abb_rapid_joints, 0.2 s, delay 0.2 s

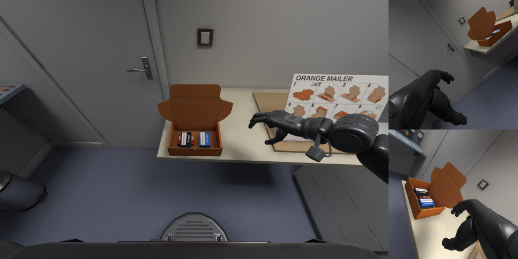R joints -2 72 3 133 76 -47 1, 379 -240 1055, 26 22 -94, 72 60 34, 64, tips 15 7 124, 23 86 125, 6 87 126, -10 41 66, -21 39 60. L joints -42 13 104 123 110 -100 -47, 41 489 1052, 33 -5 -94, -93 16 -34, 92, tips 15 6 124, 24 -101 125, 7 -100 125, -10 -40 66, -22 -39 60. Torso joints 358. Base. Camera 68 -1 1446, 64 0 -77, 0 -100 0
T_ROB_R: MoveAbsJ [-1.6,71.6,3.5,133.2,76.4,-46.6,1.3], vmax, fine, tool0;
T_ROB_R: g_MoveTo 64.3;
T_ROB_R: Set_thumb [15.0,7.2,124.3];
T_ROB_R: Set_index [23.3,85.9,125.2];
T_ROB_R: Set_middle [6.3,87.0,125.7];
T_ROB_R: Set_ring [-9.8,40.6,66.1];
T_ROB_R: Set_little [-21.0,39.0,59.6];
T_ROB_L: MoveAbsJ [-42.2,12.6,103.8,123.2,109.7,-100.5,-47.3], vmax, fine, tool0;
T_ROB_L: g_MoveTo 91.8;
T_ROB_L: Set_thumb [14.9,6.4,123.9];
T_ROB_L: Set_index [24.1,-100.5,125.4];
T_ROB_L: Set_middle [6.6,-100.2,125.3];
T_ROB_L: Set_ring [-10.0,-40.2,65.7];
T_ROB_L: Set_little [-21.7,-39.3,59.5];
Set_torso [357.8];
Set_base [0.0,0.0,0.0];

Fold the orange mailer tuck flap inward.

T_ROB_R: MoveAbsJ [22.2,64.5,-9.8,133.0,62.9,-55.2,19.1], vmax, fine, tool0;
T_ROB_R: g_MoveTo 77.4;
T_ROB_R: Set_thumb [15.0,0.2,124.3];
T_ROB_R: Set_index [23.3,92.8,125.2];
T_ROB_R: Set_middle [6.3,93.0,125.7];
T_ROB_R: Set_ring [-9.8,40.6,65.3];
T_ROB_R: Set_little [-20.7,39.0,59.6];
T_ROB_L: MoveAbsJ [-42.9,25.4,95.4,120.0,110.5,-101.5,-46.7], vmax, fine, tool0;
T_ROB_L: g_MoveTo 62.3;
T_ROB_L: Set_thumb [15.0,-10.9,124.1];
T_ROB_L: Set_index [24.0,-85.6,125.6];
T_ROB_L: Set_middle [6.6,-85.0,125.3];
T_ROB_L: Set_ring [-10.0,-40.2,65.8];
T_ROB_L: Set_little [-21.2,-39.1,59.5];
